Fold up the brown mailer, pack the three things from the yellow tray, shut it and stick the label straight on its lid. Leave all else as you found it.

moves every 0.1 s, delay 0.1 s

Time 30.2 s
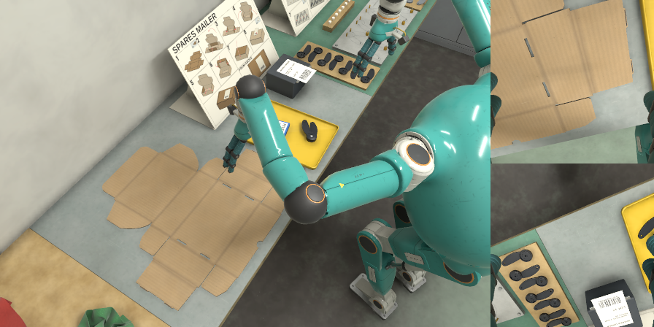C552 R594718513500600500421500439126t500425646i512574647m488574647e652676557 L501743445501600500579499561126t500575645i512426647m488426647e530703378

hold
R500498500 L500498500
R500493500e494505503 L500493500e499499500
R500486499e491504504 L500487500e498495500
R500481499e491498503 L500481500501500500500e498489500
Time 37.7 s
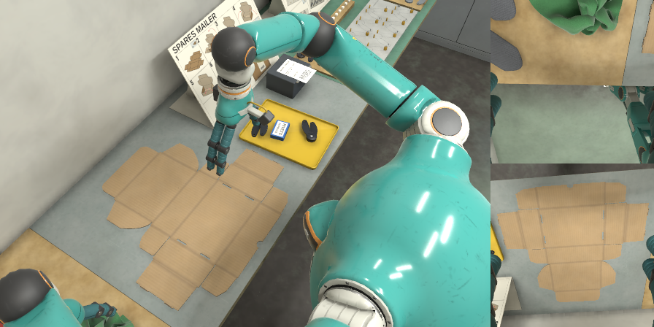C552 R492677398500600500445500417126t500425646i512574647m488574647e535651451 L426702303501600501555499583126t500575645i512426647m488426647e483645255

B499512505
B500510503
B500507503
B500504502
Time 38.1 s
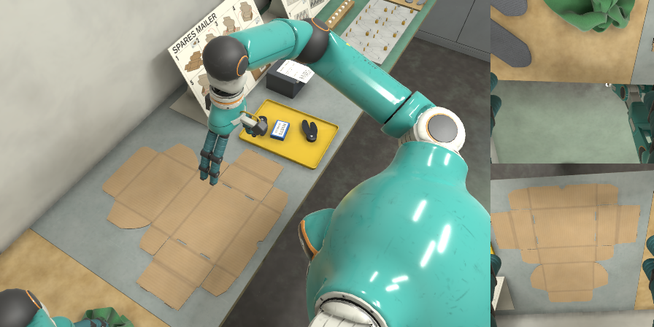C552 R490677392500600500446500416126t500425646i512574647m488574647e531651446 L424702297500600501554499584126t500575645i512426647m488426647e481645249

hold
hold
hold
hold
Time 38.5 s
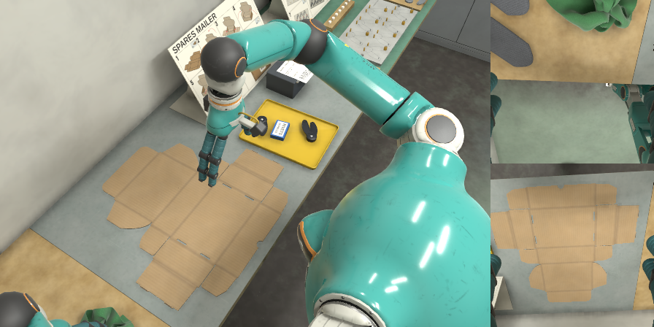C552 R489677392500600500446500416126t500425646i512574647m488574647e530651445 L424702297500600501554499584126t500575645i512426647m488426647e481645248

hold
hold
hold
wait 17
L501501502501499500500
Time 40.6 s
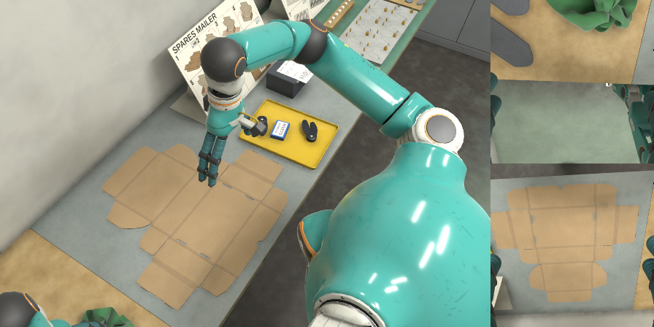C552 R489677392500600500446500416126t500425646i512574647m488574647e530651445 L424702296500600501554499584126t500575645i512426647m488426647e481645248

L502502505504498499500
L502503509507497498500
L503504513509495498500
L504505517512494498500e502503496
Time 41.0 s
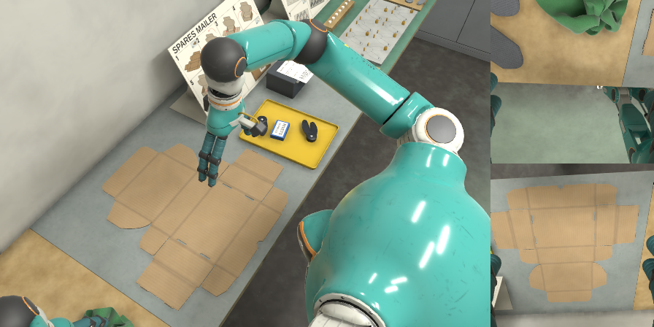C552 R489677392500600500446500416126t500425646i512574647m488574647e530651445 L425703299502600508551492586126t500575645i512426647m488426647e481646247

L506504522515492496500
L507503526517490495500
L507503529519488493500
L506499532522487492500e501510492
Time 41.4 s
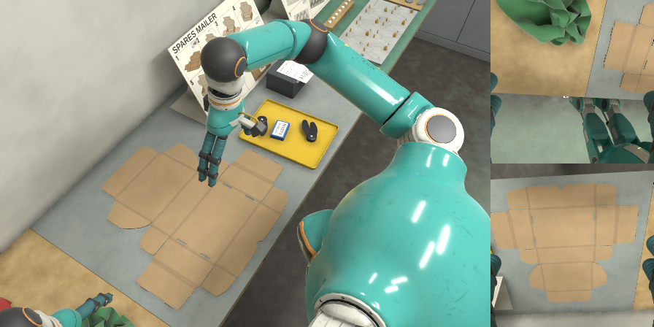C552 R489677392500600500446500416126t500425646i512574647m488574647e530651445 L428704310506595530538470587126t500575645i512426647m488426647e482649245

L505496535524484490500
L504492537525482487500
L502489538526480484500e499515492
L499485537528478481500e499520491
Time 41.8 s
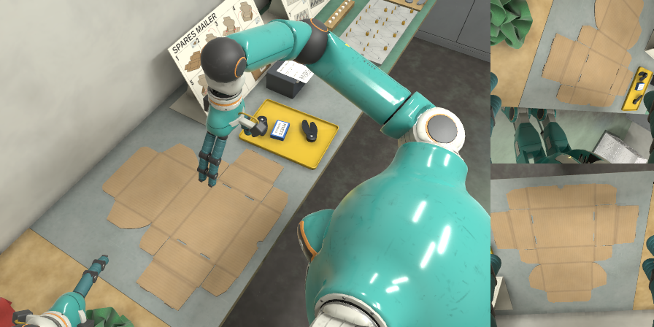C552 R489677392500600500446500416126t500425646i512574647m488574647e530650445 L430701326509577563509437577126t500575645i512426647m488426647e482652242

L495482536529476478500e497522490
L490479533528475475500e497520492
L486478531529474470500e495521495
L481483527528474467500e493524497
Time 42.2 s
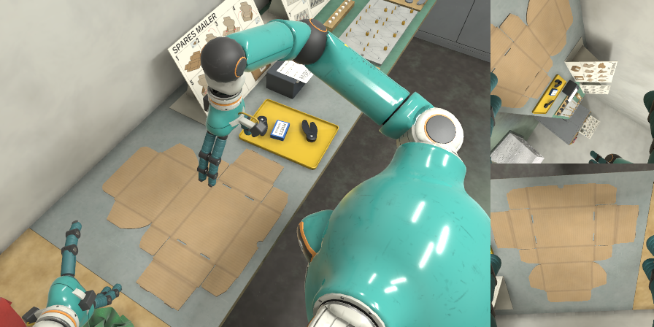C552 R489677392500600500446500416126t500425646i512574647m488574647e530651445 L427692342501543590461417540126t500575645i512426647m488426647e482660239

L475488522526473464500e492522500
L472493519524474462500e491523501
L470501516522475460500e488524503
L471507516520476460500e487522509
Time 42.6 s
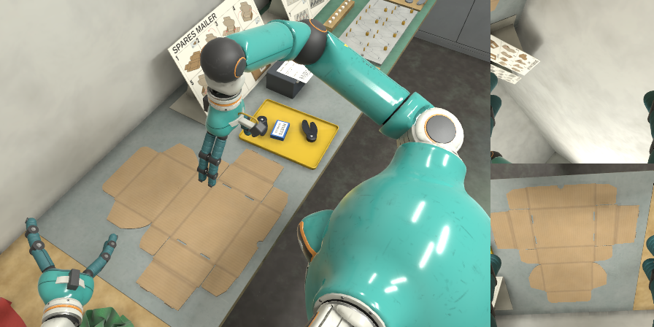C552 R489677392500600500446500416126t500425646i512574647m488574647e530651445 L415687351478512597416447488126t500575645i512426647m488426647e478670239

L473516518516478461500e485524511
L478521522511481463500
L484525526507484465500e481519519
L494524531502488469500e479515524
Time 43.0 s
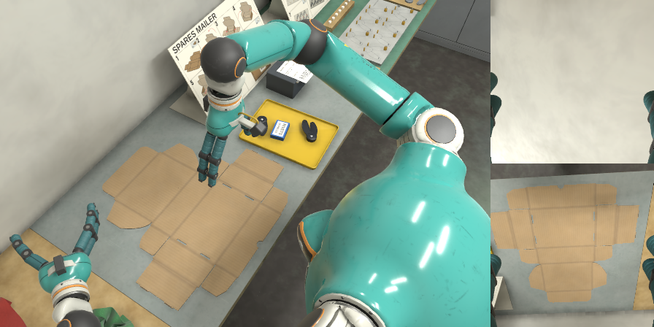C552 R489677392500600500446500416126t500425646i512574647m488574647e530651445 L404695359455512588411505454126t500575645i512426647m488426647e472679244

L506526535497493472500e479512527
L515526537493497474500e479507529
L524524538490500476500e480500531
L533525535487503478500e481496532
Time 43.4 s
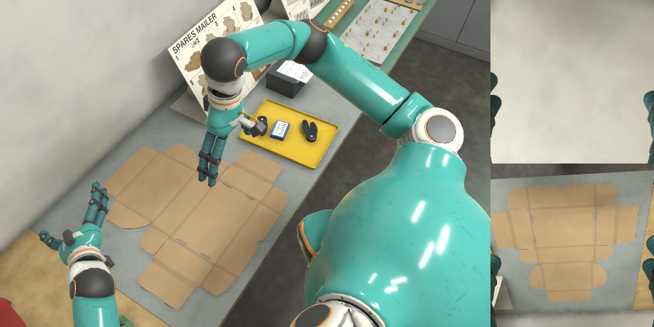C552 R489677392500600500446500416126t500425646i512574647m488574647e530651445 L407706374456535583425536445126t500575645i512426647m488426647e463684255

L537521529485505480500e484490530
L539523521483506481500e486487528
L537519512483506483500e489483525
L535518504482505485500e492481522
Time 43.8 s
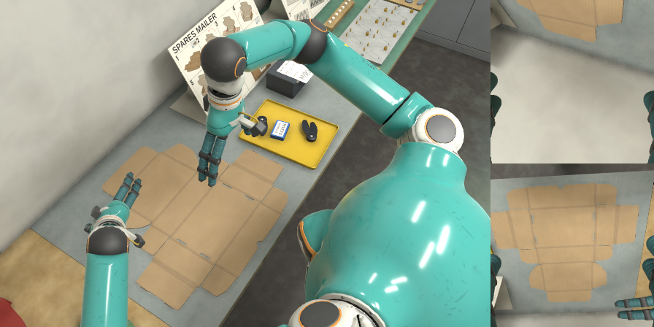C552 R489677392500600500446500416126t500425646i512574647m488574647e530651445 L424717385476563574433544440126t500575645i512426647m488426647e455681268

L530514498482504487500e494479519
L527512492483503489500e496478517
L523512488483501490500e497480514
L519507485484500491500e499479512
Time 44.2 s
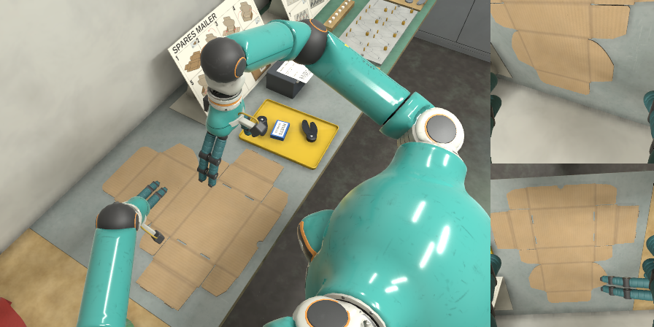C552 R489677392500600500446500416126t500425646i512574647m488574647e530651445 L437724383493583556438540432126t500575645i512426647m488426647e453673276

L516506484485500492500e500480511
L514503483486500493500e501481509
L513501483487499493500e501483508
L511500485488499494500e501485507
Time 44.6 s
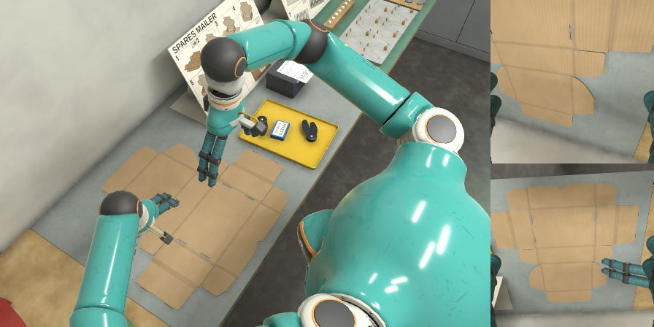C552 R489677392500600500446500416126t500425646i512574647m488574647e530651445 L444726375503593537443531424126t500575645i512426647m488426647e453664280

L509499486489499495500e501488506
L507498488491499496500e502488505
L506498489493499497500e502489504
L505498491494499498500e502491503
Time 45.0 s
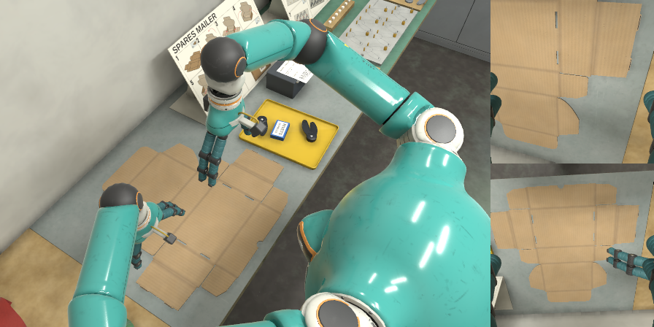C552 R489677392500600500446500416126t500425646i512574647m488574647e530651445 L448725369509597523446524419126t500575645i512426647m488426647e453658283

L504499493496500498500e501495502
L503498496498500499500e501496501
L501500498499500499500
L500499500
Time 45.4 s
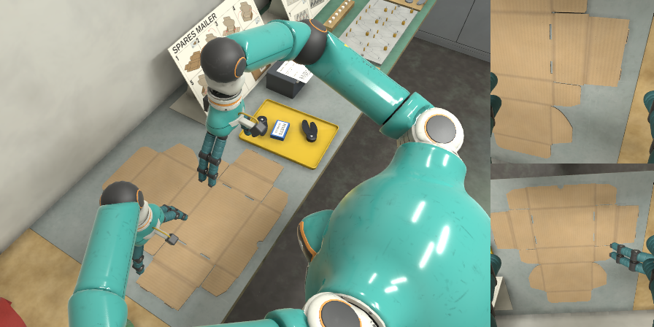C552 R489677392500600500446500416126t500425646i512574647m488574647e530651445 L450725366511598518447521418126t500575645i512426647m488426647e454655283

hold
hold
hold
R497516515499500501500t500508500i500492500m500492500e512500515 L495506504t500492500i500508500m500508500
R495532530498500501500t500512500i500488500m500488500e524500529 L491511507t500488500i500512500m500512500
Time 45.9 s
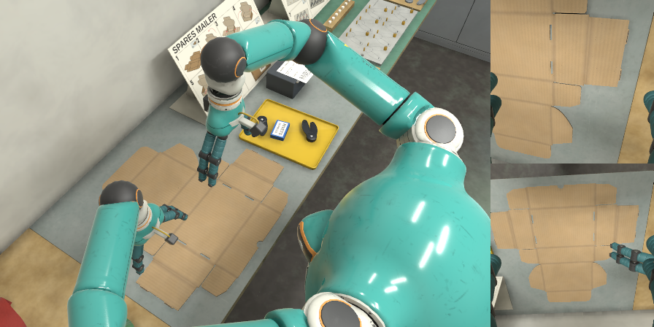C552 R489677392500600500446500416126t500425646i512573647m488573647e530651445 L449725366511598518447521418126t500575646i512426647m488426647e454655283

R494539538497500501500t500511500i500489500m500489500e528502532 L489513509t500489500i500511500m500511500
R494539538497500502500t500508499i500490499m500490499e524511529 L489513509499500500500t500492500i500511500m500511500
R494537537497500502500t500507500i500489500m500489500e521520527 L488512508t500493500i500511500m500511500
R494538536497500502500t500506500i500489500m500489500 L489512508t500494500i500511500m500511500
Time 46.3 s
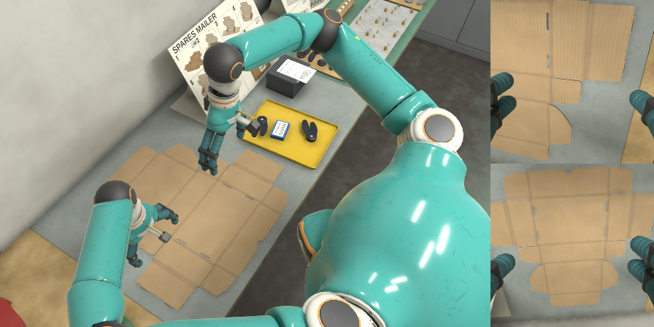C552 R486694408497600496446495416101t500439646i512558647m488558647e540653457 L445730370512598517447521417102t500561646i512442647m488442647e452658288

R494538536497500502500t500506500i500488500m500488500 L489512508t500494500i500511500m500511500
R494538536497500502500t500507500i500489496m500489496 L489512508t500494499i500511496m500511496
R494538537497500502500t500508499i500489491m500489491 L488513508t500493499i500511492m500511492
R494538536498500502500t500508500i500487485m500487485 L488512509t500492499i500513485m500513485
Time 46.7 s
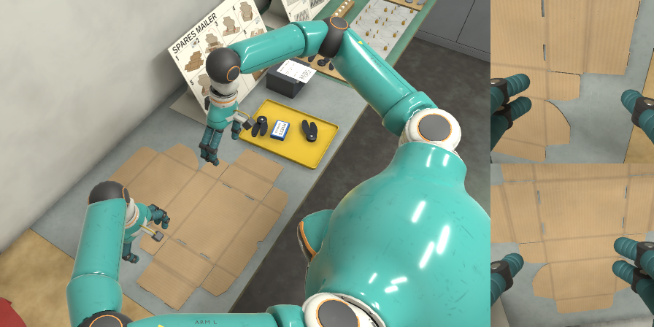C552 R483711423495599491446490416078t500447646i512543645m488543645e548664467 L440736373512598517447520418079t500553646i512457645m488457645e451661293

R494539536498500502500t500509496i500492490m500492490 L489513509t500491497i500510488m500510488
R494538536498500502500t500509492i500496493m500496493 L489512509t500490493i500504493m500504493
R494538537497500502500t500509489i500499497m500499497 L489512508t500490490i500501497m500501497
R494538536497500502500t500507491i500499498m500499498 L489512508t500492490
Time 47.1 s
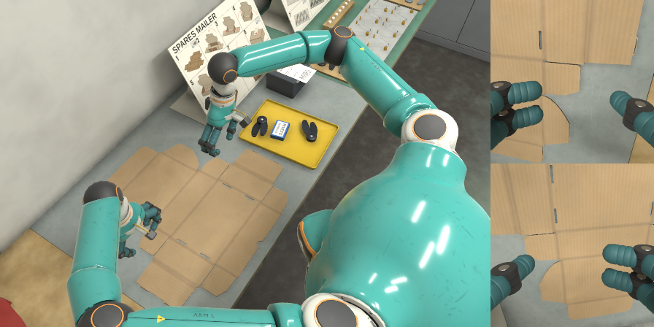C552 R481727439492599487447485417055t500460640i512532632m488532632e554674472 L434741377511598517447520418055t500541641i512468632m488468632e450666298

R494538536498500502500 L489513508t500497494
R494536536498500502500t500503496 L489513508t500498496
R495530529498500502500t500503496 L491510506t500498496
R496522520t500501502i500498500m500498500 L494507505t500499502i500502500m500502500
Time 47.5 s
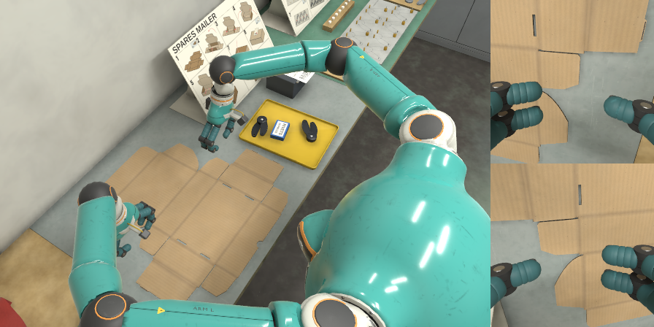C552 R478743455490598483447480417048t500466631i512531630m488531630e558684474 L430746381511598517447520418049t500535631i512468630m488468630e449670303

R498511510t500499501i500500501m500500501 Lt500497502i500504499m500504499
Rt500501499i500501500m500501500 L499502500500499500500t500499499i500500501m500500501
Ri500501500m500501500 Li500499500m500499500
hold
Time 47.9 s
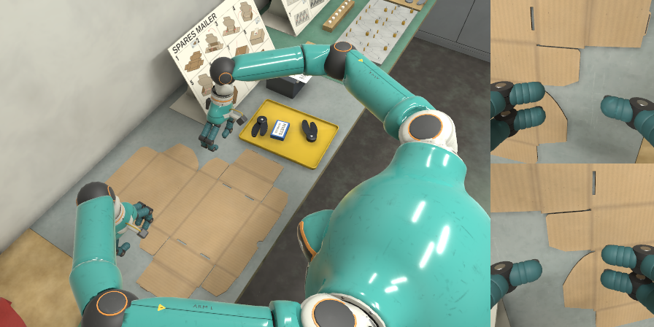C552 R478747458489598483448480417047t500467631i512531631m488531631e558687474 L428747381511598517448520417045t500532631i512470631m488470631e449672305

R500503500 L500503500i500499500m500499500
R500516501 L500516501e500505504
R500532501499500500500 L500531502e499513508
R499540501 L500539503e499520508
